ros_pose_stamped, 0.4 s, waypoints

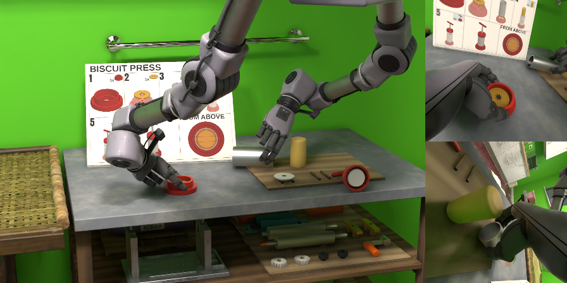R 354 -312 800, 44 23 -87, -46 89 1, 48, tips 15 17 124, 23 79 125, 5 79 125, -11 40 64, -27 38 58. L 454 -43 781, -47 -56 -68, -79 62 4, 61, tips 15 -8 125, 24 -81 125, 5 -87 125, -12 -41 58, -27 -38 54. Base. Camera -571 1296 1349, 55 -79 -27, -83 -56 -1
right_pose: {position: {x: 0.3545, y: -0.3116, z: 0.7997}, orientation: {x: -0.226, y: 0.940, z: 0.062, w: 0.247}}
right_gripper: {position: 0.0475}
right_thumb: {thumb_x: 0.0149, thumb_y: 0.0166, thumb_z: 0.1240}
right_index: {index_x: 0.0234, index_y: 0.0793, index_z: 0.1252}
right_middle: {middle_x: 0.0050, middle_y: 0.0789, middle_z: 0.1250}
right_ring: {ring_x: -0.0114, ring_y: 0.0403, ring_z: 0.0645}
right_little: {little_x: -0.0271, little_y: 0.0378, little_z: 0.0578}
left_pose: {position: {x: 0.4540, y: -0.0428, z: 0.7815}, orientation: {x: 0.407, y: -0.821, z: 0.161, w: 0.367}}
left_gripper: {position: 0.0611}
left_thumb: {thumb_x: 0.0150, thumb_y: -0.0079, thumb_z: 0.1246}
left_index: {index_x: 0.0236, index_y: -0.0807, index_z: 0.1253}
left_middle: {middle_x: 0.0050, middle_y: -0.0874, middle_z: 0.1248}
left_ring: {ring_x: -0.0115, ring_y: -0.0407, ring_z: 0.0583}
left_little: {little_x: -0.0272, little_y: -0.0376, little_z: 0.0541}
base: {forward: 0.0000, left: 0.0000, turn_left: 0.000}

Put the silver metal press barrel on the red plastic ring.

right_pose: {position: {x: 0.3546, y: -0.3112, z: 0.8102}, orientation: {x: -0.226, y: 0.940, z: 0.062, w: 0.247}}
right_gripper: {position: 0.0318}
right_thumb: {thumb_x: 0.0188, thumb_y: 0.0589, thumb_z: 0.1095}
right_index: {index_x: 0.0219, index_y: 0.0592, index_z: 0.1217}
right_middle: {middle_x: 0.0050, middle_y: 0.0560, middle_z: 0.1180}
right_ring: {ring_x: -0.0114, ring_y: 0.0402, ring_z: 0.0607}
right_little: {little_x: -0.0271, little_y: 0.0378, little_z: 0.0551}
left_pose: {position: {x: 0.4535, y: -0.0426, z: 0.7808}, orientation: {x: 0.408, y: -0.821, z: 0.161, w: 0.367}}
left_gripper: {position: 0.0462}
left_thumb: {thumb_x: 0.0182, thumb_y: -0.0527, thumb_z: 0.1134}
left_index: {index_x: 0.0216, index_y: -0.0580, index_z: 0.1213}
left_middle: {middle_x: 0.0050, middle_y: -0.0637, middle_z: 0.1199}
left_ring: {ring_x: -0.0115, ring_y: -0.0413, ring_z: 0.0572}
left_little: {little_x: -0.0272, little_y: -0.0390, little_z: 0.0521}
